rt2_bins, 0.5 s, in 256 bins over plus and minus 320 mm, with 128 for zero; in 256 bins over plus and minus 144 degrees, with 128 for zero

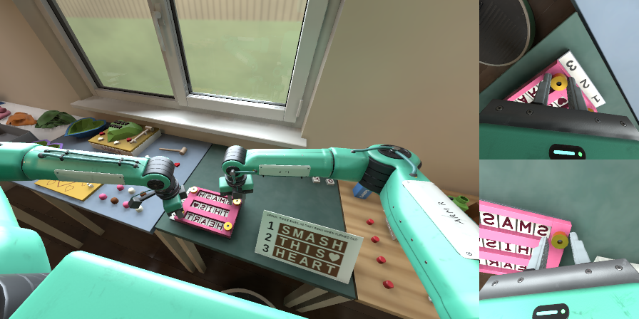R 458 105 55, 0 -1 -100, 34 -94 0, 36. L 373 298 52, 1 0 -100, 79 62 1, 27. Base. Camera 136 21 586, 71 16 -69, 22 -97 0

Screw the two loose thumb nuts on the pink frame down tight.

0 128 128 128 128 128 128 217 128 128 128 128 128 128 169 128 128 128
